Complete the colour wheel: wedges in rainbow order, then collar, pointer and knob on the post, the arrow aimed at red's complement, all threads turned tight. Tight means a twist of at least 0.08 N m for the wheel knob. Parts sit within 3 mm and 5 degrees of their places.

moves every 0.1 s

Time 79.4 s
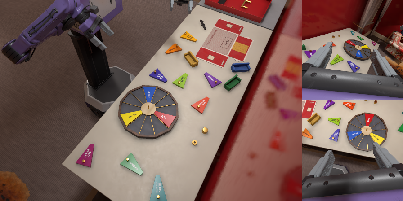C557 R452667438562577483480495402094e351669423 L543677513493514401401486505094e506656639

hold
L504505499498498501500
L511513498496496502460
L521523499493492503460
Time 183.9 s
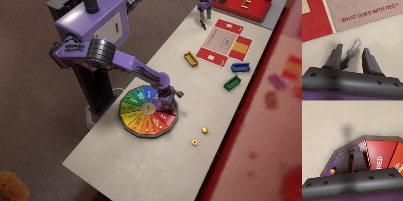C557 R533746396539591486466500406012e458635386 L602744584524591465417500444048e508679585

R499506500
hold
R500502500
hold
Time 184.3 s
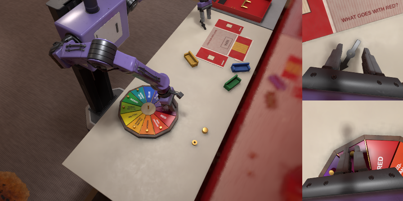C557 R533748396539591486466500406012e458635386 L602744584524590465417500444048e508679585

hold
R500501500500500500517
hold
hold
hold
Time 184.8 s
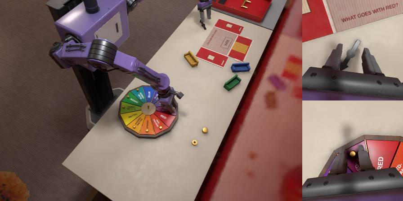C557 R533748396539591486466500406029e458635386 L602744584524591465417500444048e508679585

R500498499
R501489497
R504478493
R510467482
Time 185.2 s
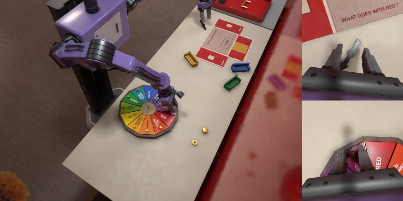C557 R534744395539591486466500406029e457634386 L602744584524591465417500444048e508679585

R516462470500501500500
R524466456500502499500
R529476447500503499500
R533487441499504499500
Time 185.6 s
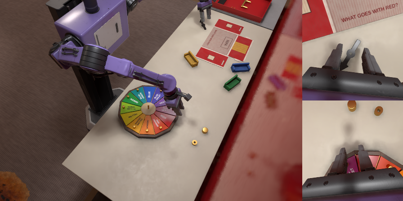C557 R541734382539591485464500407029e453635379 L602744584524590465417500444048e508679585

R534495438499504499519
R534500437499503498500
R533505438499503498500
R531514441499503498500
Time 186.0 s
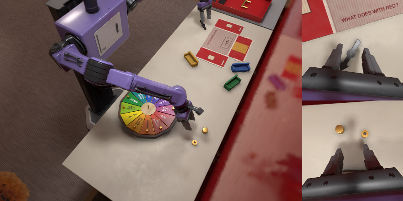C557 R552734364540590483461500408048e455645374 L602744584524590465417500444048e508679585

R528523446499503498500
R522529460
R515529473499502499500
R508521486
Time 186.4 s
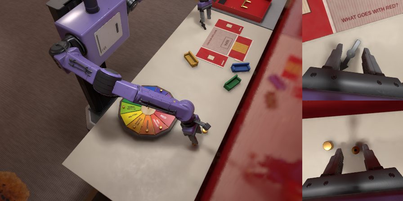C557 R559743351540590482459500409048e460660374 L602744584524591465417500444048e508679585

R504512494499501499500
hold
R500501500
hold
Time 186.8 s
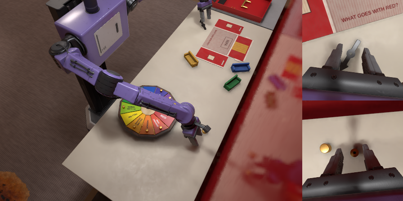C557 R559745350540590481458500409048e461663375 L602744584524591465417500444048e508679585

hold
hold
R500507500
R500514500
R500523500500501500500
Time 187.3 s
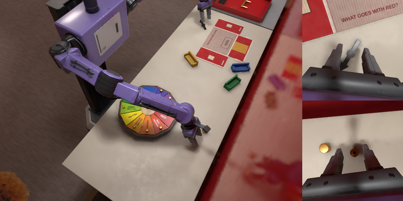C557 R559746350540589481458500409048e461664375 L602744584524590465417500444048e508679585

R500527499
R499526499
R499521499
R499513500
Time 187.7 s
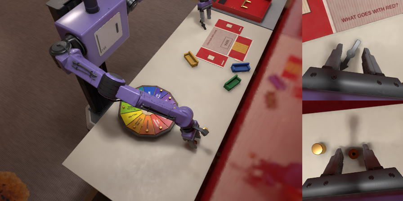C557 R559754350540590481457500410048e462670376 L602744584524591465417500444048e508679585

hold
hold
hold
R500500500500500500460
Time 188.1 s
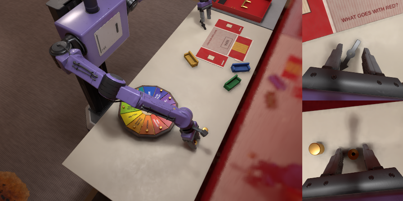C557 R559755350540589481457500410048e462671376 L602744584524591465417500444048e508679585

R500500500500500500460
R500500500500500500460
R500500500500500500490
R500500500500500500490
R500500500500500500490
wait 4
R496489502
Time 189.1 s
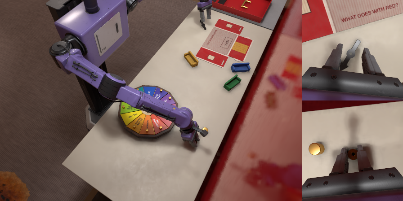C557 R559755350540589481457500410025e462671376 L602744584524591465417500444048e508679585

R492478505e492471493
R484461510500499499500e485450488
R475452516500498500500
R465450523500497500500
